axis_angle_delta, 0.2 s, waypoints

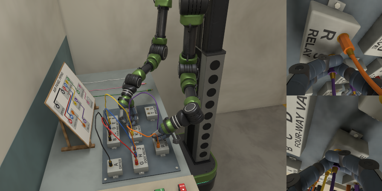R 420 268 70, 0 53 -85, -88 -40 -25, 0, tips 0 -9 144, 12 -4 142, -12 13 146. L 302 406 66, 36 -39 -84, 92 27 27, 0, tips 0 8 142, 12 4 142, -12 -14 147. Base. Camera 491 1173 822, -14 -83 -54, -98 21 -6

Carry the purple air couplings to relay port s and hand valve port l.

right position: -0.1 0.4 -0.6; rotation: -0.98 0.18 0.00 0.5; thumb: 0.0 2.1 -1.2; index: 0.0 -0.9 -0.5; middle: 0.0 -2.4 -1.2
left position: 0.0 -0.1 -0.3; rotation: 0.56 0.83 0.06 0.3; thumb: 0.0 -2.1 -1.2; index: 0.0 0.8 -0.5; middle: 0.0 2.4 -1.0
base: 0.0 0.0 0.0
